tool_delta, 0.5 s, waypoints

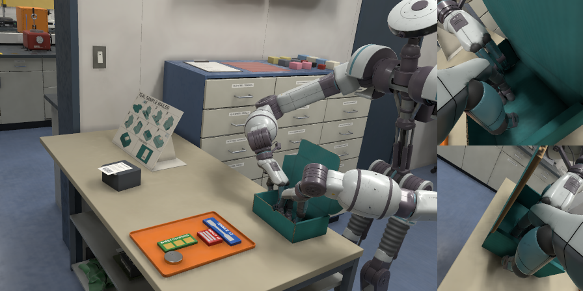R 287 731 1460, 0 100 -1, 50 -1 -86, 23, tips 22 40 152, 30 84 154, 5 84 154. L 330 737 1320, 0 100 0, 38 0 -92, 26, tips 21 -35 152, 30 -81 154, 6 -82 154. Base. Camera 759, 3 33 94, 100 -9 0

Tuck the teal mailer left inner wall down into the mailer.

R499497507501501500505t499498501i499505501m501503501 L501502515499500500502t500501501i500498501m500500500 B500500500
